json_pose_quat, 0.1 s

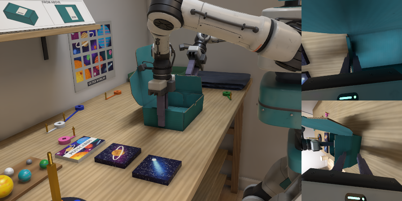R 444 -158 897, 3 71 -71, -5 -70 -71, 44. L 453 108 824, 2 0 -100, -2 -100 0, 9. Base. Camera 65 983 1216, 42 -85 -31, -90 -43 -4
{"right": {"position": [0.444, -0.158, 0.897], "rotation": [0.383, -0.923, 0.029, -0.004], "gripper": 0.044}, "left": {"position": [0.453, 0.108, 0.824], "rotation": [0.001, -1.000, 0.010, -0.008], "gripper": 0.009}, "base": [0.000, 0.000, 0.000]}

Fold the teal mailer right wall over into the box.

{"right": {"position": [0.444, -0.134, 0.887], "rotation": [0.375, -0.927, 0.013, -0.007]}, "left": {"position": [0.453, 0.108, 0.820], "rotation": [0.000, -1.000, 0.010, -0.002], "gripper": 0.005}}
